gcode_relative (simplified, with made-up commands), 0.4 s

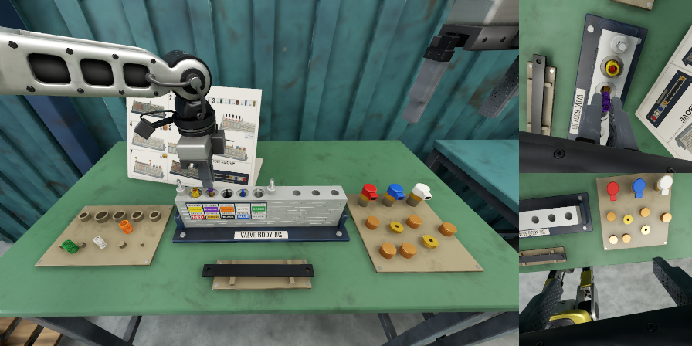R 350 -307 333, 0 0 -100, 0 -100 0, 110. L 459 55 152, 0 0 -100, 99 -13 0, 10. Base. Head -8 40. Camera 124 -11 441, 76 -10 -64, -13 -99 0

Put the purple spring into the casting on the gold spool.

T2 G91 G1 X0.5 Y-0.3 Z-20.0 A0.0 B0.0 C0.0 S0.0
